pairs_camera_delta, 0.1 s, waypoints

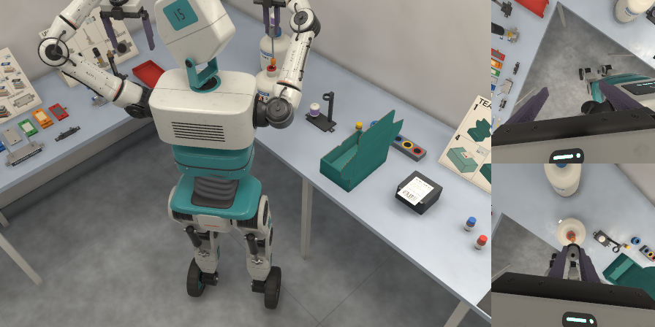R 107 -537 1795, 8 67 74, 93 22 -30, 28. L -395 -418 1569, 8 66 75, 98 10 -19, 128. Base. Camera 1413, -8 -66 -75

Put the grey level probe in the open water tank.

R: position x=-5 y=-4 z=+3 rotation rx=+0.3 ry=-0.1 rz=-0.1 grip=-28 | L: position x=+0 y=+0 z=+0 rotation rx=+0.0 ry=+0.0 rz=+0.0 | base forward=+0 left=+0 turn_left=+0.0
